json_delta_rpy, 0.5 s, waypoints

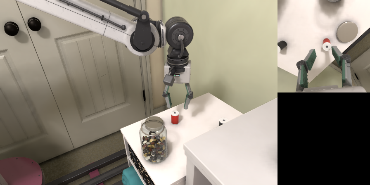R 805 -387 86, 0 0 -100, -75 66 0, 44. Camera 467 -852 509, 33 78 -54, 89 -45 -10

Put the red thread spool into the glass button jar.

{"arm": {"position": {"x": -6.7, "y": 8.5, "z": -3.3}}}
